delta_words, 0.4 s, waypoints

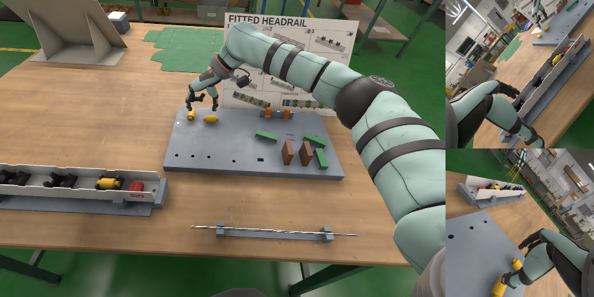R -42 388 482, 0 100 -1, -100 0 -5, 37, tips 13 5 105, 13 73 105, 5 37 62. L -430 334 154, 0 100 0, -13 0 -99, 81, tips 13 10 103, 18 -89 104, 3 -90 105. Base. Head -18 42. Camera 466, 3 76 65, 100 -4 0

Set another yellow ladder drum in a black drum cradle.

R right 25 down 30 away 28 tipaway 0 close 1t500500500i500500500m500500500 L right 0 tipaway 0 B500500500
